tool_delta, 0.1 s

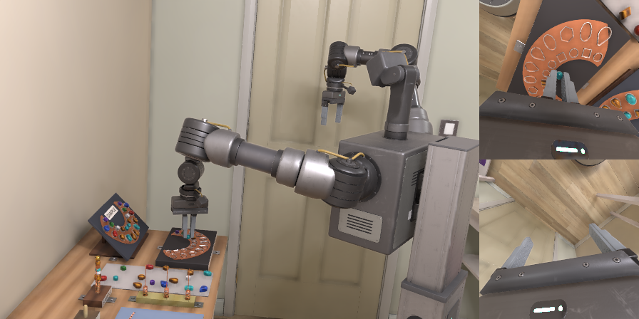R 387 285 1952, 0 100 0, -62 0 -78, 110. L -122 609 1474, 0 100 0, -96 0 -29, 11. Base. Camera 670, 2 23 97, 100 -7 0

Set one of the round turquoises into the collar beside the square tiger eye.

R501500500 L485477505500500498489 B500500500
